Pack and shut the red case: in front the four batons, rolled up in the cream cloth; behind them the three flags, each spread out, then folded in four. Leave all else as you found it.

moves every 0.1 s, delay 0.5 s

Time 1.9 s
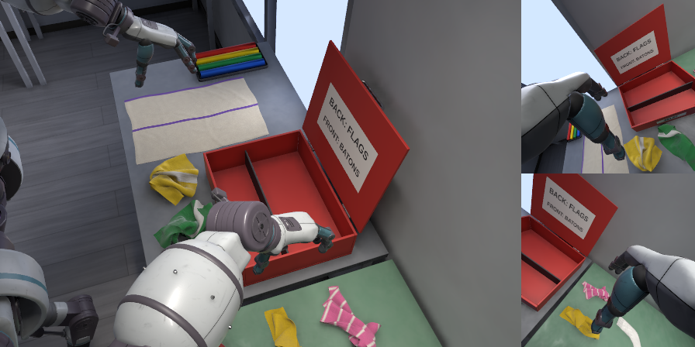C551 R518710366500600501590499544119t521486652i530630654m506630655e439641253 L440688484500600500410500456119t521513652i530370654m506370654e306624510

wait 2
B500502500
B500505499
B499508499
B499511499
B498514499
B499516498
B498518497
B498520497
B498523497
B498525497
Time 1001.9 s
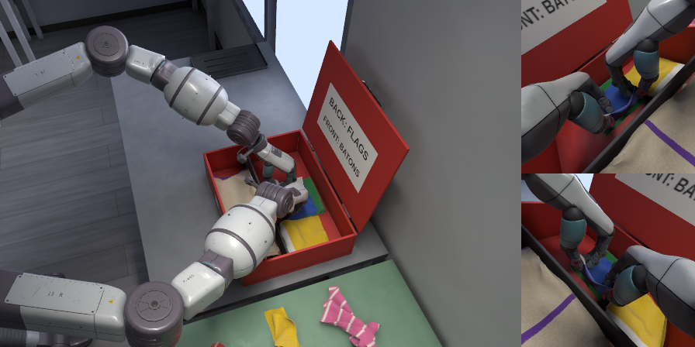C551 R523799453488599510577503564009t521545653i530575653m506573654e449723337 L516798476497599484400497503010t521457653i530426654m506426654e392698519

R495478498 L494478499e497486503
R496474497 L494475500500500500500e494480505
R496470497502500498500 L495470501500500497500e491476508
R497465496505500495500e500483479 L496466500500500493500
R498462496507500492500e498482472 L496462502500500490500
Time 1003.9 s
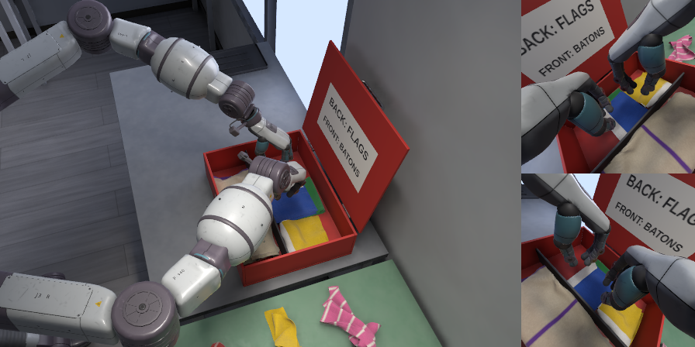C551 R519772450486599509577505564015t521540653i530575654m506576654e449709329 L510770475495599484400495504014t521459653i530425654m506425654e385681524

R501488499500501498500t500495500i500505500m500505500 L495490502500501499500t500505500i500496500m500495500
R501472497501502495500t500493500i500507500m500507500 L489478505500501497500t500508500i500492500m500492500
R501459495502504494500e498479488 L482469508500502495500t500511500i500490500m500490500
R500457495502504494500m500503500e497477488 L476470509500502495500t500511500i500489500m500490500
R503458495502504494500 L473475511500503495500t500511500i500489500m500489500
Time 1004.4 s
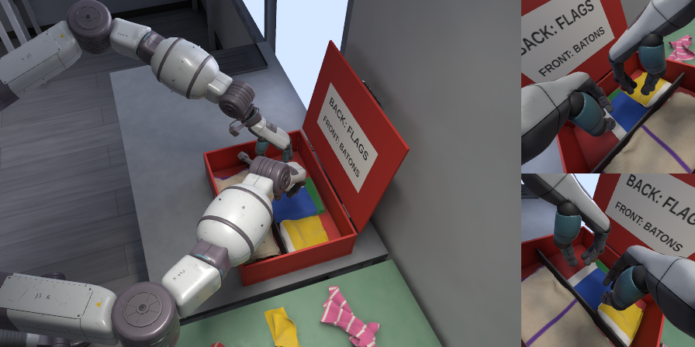C551 R518771450486599509577505564015t521540653i530575654m506576654e449709329 L510770475495599484400495504014t521459653i530425654m506425654e385681524

R506461496501504494500 L472479512500502495500t500511500i500489500m500489500
R507463496501504494500 L471485513500502496500t500511500i500489500m500489500
R508461497501504494500e497482494 L470484513499503495500t500512500i500489500m500489500e465500527
R508460496502504493500e497481495 L468486513499503495500t500512500i500489500m500489500e463508529
R509461497502504493500e497482497 L466488514500502496500t500511500i500490500m500490500e462507527
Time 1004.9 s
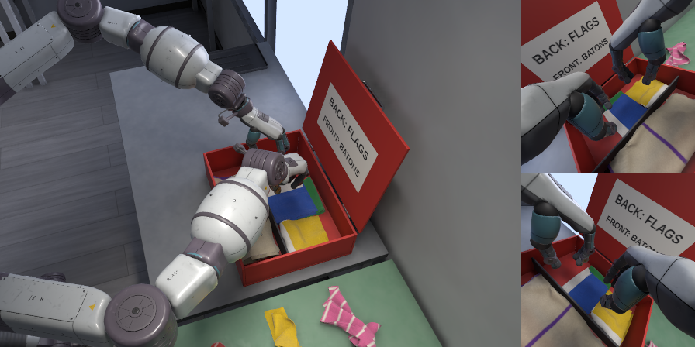C551 R519756448495599512580497560029t521533653i530583654m506583654e448700324 L502759478501599485400502506039t521472653i530412654m506412654e374672533

R511461497502504494500e498484499 L466489514500502496500e462501523
R513462497501504494500e498485501 L466491513500503496500e462501521
R515463497501504494500e498485502 L466494513499503495500
R516464499501504494500e499486504 L466496513499503496500e459517523
R518465499502504494500e499487506 L465496514499502496500e458523523
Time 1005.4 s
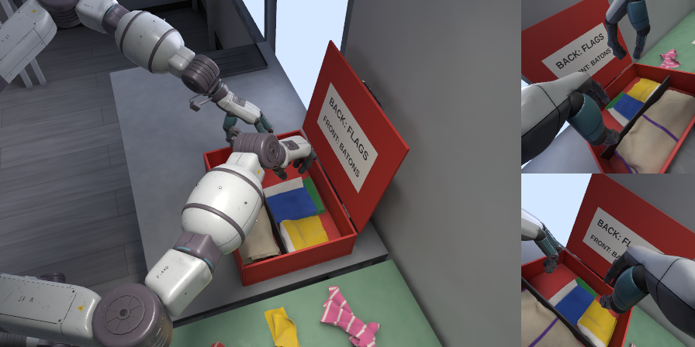C551 R524736446507599514583486554029t521533653i530583654m506583654e447692321 L488751485509598484401511511075t521490653i530394654m506394654e355672546

R519466501502504493500e499488507 L465498514500502496500e458520520
R522466500502504493500e500488509 L465498514500502495500e457513516
R524468500501504493500e500489512 L465499512500503495500e457512514
R526470501501504493500e501490515 L465500513499503496500e455514513
R528473504502504493500e501491518 L466500513499503496500e457515511
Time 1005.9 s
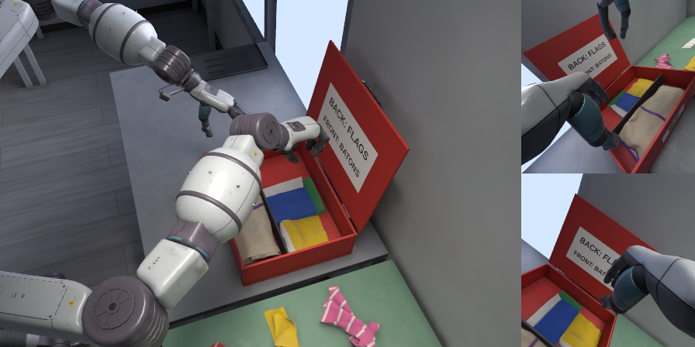C551 R531717445518597516585477548029t521533653i530583654m506583654e446684323 L471747491517597484403519515084t521495653i530390654m506389654e335677557

R531477505502504493500 L465503514499502496500e455515509
R533479506502504493500 L465503513500502495500
R535483507502504493500 L465504512500502495500
R536487508502505493500 L465505511500503496500e453527505
R537493510502505493500 L465507512499503496500e453528502
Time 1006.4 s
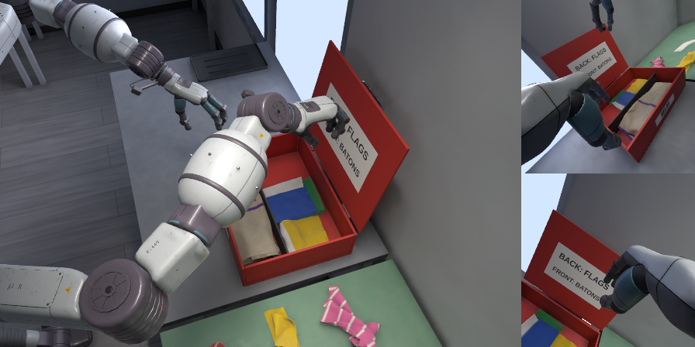C551 R543701445529594517585466541029t521533653i530583654m506583654e446679329 L453746498525595483406528519084t521495653i530390654m506389654e313684564

R538497511502504493500 L465508513499503496500
R538503512502504493500 L465508512499502495500
R538505512501504493500e500507541 L466508510500502495500
R526505509501503494500e499504528 L476507507500502497500
R512502504
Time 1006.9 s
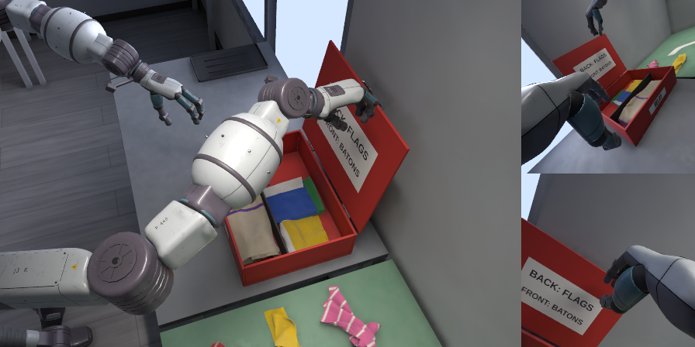C551 R561692448540590518583456534029t521533653i530583654m506583654e447678343 L436748504532593482409536522085t521495653i530390654m506389654e290695567

hold
R501503498
hold
hold
hold
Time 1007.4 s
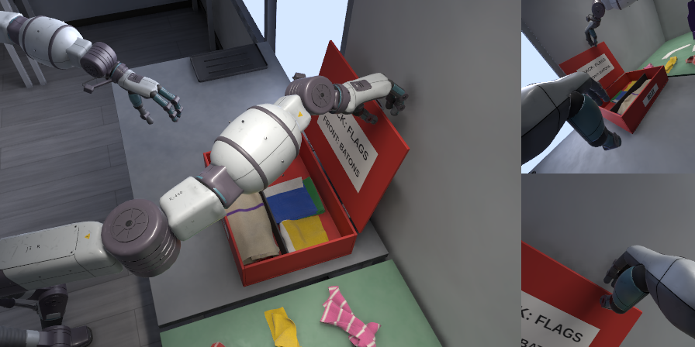C551 R577692454550585517580448528030t521533653i530583654m506583654e448681358 L421751509539590480413543525085t521495653i530390654m506389654e272703565

R500500502 L499501502
hold
R501501501
hold
hold
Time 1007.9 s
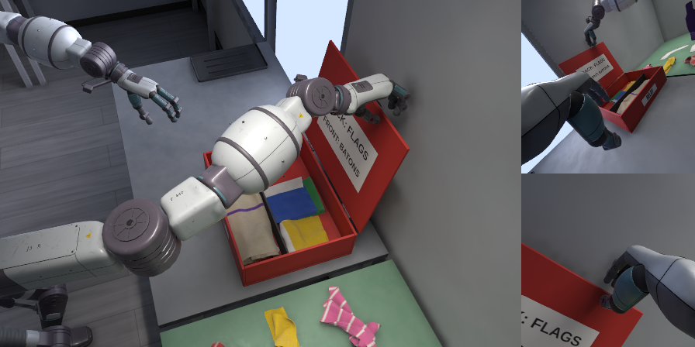C551 R577692454550585517580447528030t521533653i530583654m506583654e448681358 L422751509538590480413543525085t521495653i530390654m506389654e272703565

hold
R498506500
R497512500t500501500i500499500m500499500
R497518499t501503500
R498518498t501507499i500497500m500498500
